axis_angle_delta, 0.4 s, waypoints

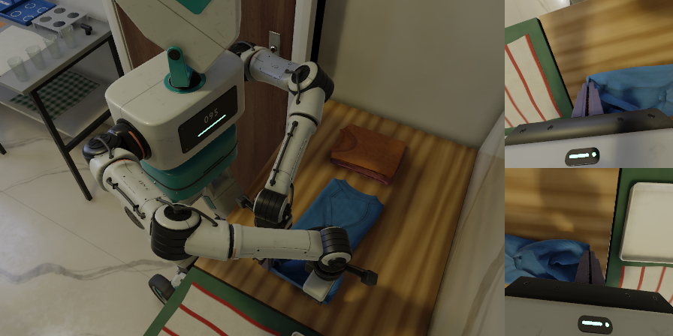R 576 -98 62, 0 3 -100, 8 -100 -3, 2. L 424 -110 61, 0 0 -100, -7 100 0, 4. Base. Camera 706 -500 1013, -42 49 -77, 77 64 -1

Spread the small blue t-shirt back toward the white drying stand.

right position: 0.1 -0.7 -3.2; rotation: -0.97 -0.26 -0.01 1.7; gripper: 0.2
left position: 0.1 -0.8 -3.2; rotation: -0.77 -0.63 0.04 0.3; gripper: 0.5
base: 0.0 0.0 0.0
